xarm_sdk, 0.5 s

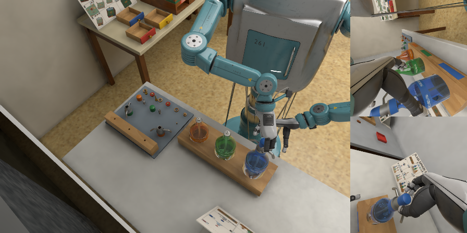R 442 117 1047, 2 0 -100, 88 47 1, 42, tips 15 18 124, 24 76 126, 6 75 125. L 353 133 914, 80 -16 -57, 20 98 0, 96, tips 15 20 119, 21 -113 120, 4 -114 121. Base. Camera 970 132 1896, -46 -35 -82, -50 86 -9
right.set_servo_cartesian([442.3, 116.8, 1047.0, 179.2, 0.7, 118.1])
right.set_gripper_position(375)
right.move_thumb(14.6, 18.1, 124.1)
right.move_index(24.0, 75.6, 125.9)
right.move_middle(6.3, 75.4, 125.2)
left.set_servo_cartesian([352.7, 132.8, 913.7, 180.0, 55.0, 168.7])
left.set_gripper_position(850)
left.move_thumb(15.5, 19.5, 119.5)
left.move_index(21.4, -112.7, 120.4)
left.move_middle(4.4, -113.5, 121.4)
base.move(0.0, 0.0, 0.0)

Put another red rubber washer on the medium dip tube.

right.set_servo_cartesian([442.2, 116.8, 1068.4, 179.2, 0.7, 118.1])
right.set_gripper_position(381)
right.move_thumb(14.8, 17.3, 124.2)
right.move_index(23.9, 75.7, 125.9)
right.move_middle(6.3, 75.6, 125.2)
left.set_servo_cartesian([352.8, 132.5, 913.7, 180.0, 55.0, 168.6])
left.move_thumb(15.6, 19.5, 119.5)
left.move_index(21.5, -112.8, 120.1)
left.move_middle(4.5, -113.2, 121.5)
base.move(-0.2, -0.2, 0.0)
